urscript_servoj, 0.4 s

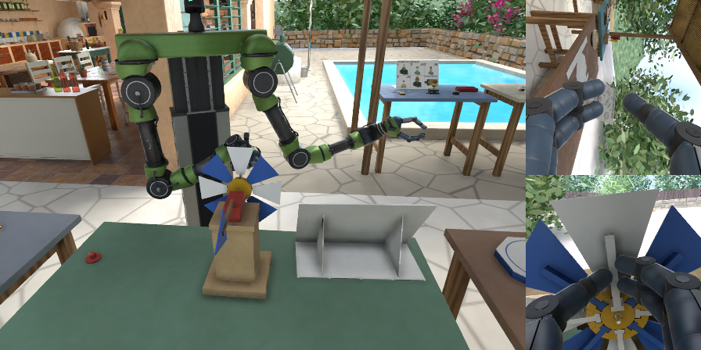R joints -77 -4 125 99 67 -36, 381 53 350, 88 -47 10, -48 -88 1, 2, tips 0 -9 144, 12 10 146, -12 10 146. L joints 85 20 86 -52 43 -111, 284 881 334, 70 71 -6, 8 1 100, 17, tips 0 18 145, 12 -17 147, -12 -16 146. Torso joints 553. Base. Camera 1340 -194 797, -85 28 -44, 33 95 -2
servoj([-1.3488, -0.0760, 2.1777, 1.7365, 1.1724, -0.6224]) # right
rq_move(251) # right
set_thumb([0.000, -0.009, 0.144]) # right
set_index([0.012, 0.010, 0.146]) # right
set_middle([-0.012, 0.010, 0.146]) # right
servoj([1.4900, 0.3422, 1.4952, -0.9156, 0.7522, -1.9412]) # left
rq_move(221) # left
set_thumb([0.000, 0.018, 0.145]) # left
set_index([0.012, -0.017, 0.147]) # left
set_middle([-0.012, -0.016, 0.146]) # left
set_torso([0.553])
set_base([0.000, 0.000, 0.0000])

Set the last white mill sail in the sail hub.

servoj([-1.3262, -0.0816, 2.1728, 1.7345, 1.1460, -0.6150]) # right
rq_move(255) # right
set_thumb([0.000, 0.008, 0.135]) # right
set_index([0.012, -0.008, 0.137]) # right
set_middle([-0.012, -0.007, 0.139]) # right
rq_move(220) # left
set_thumb([0.000, 0.017, 0.145]) # left
set_middle([-0.012, -0.017, 0.146]) # left
set_base([0.000, 0.000, 0.0002])
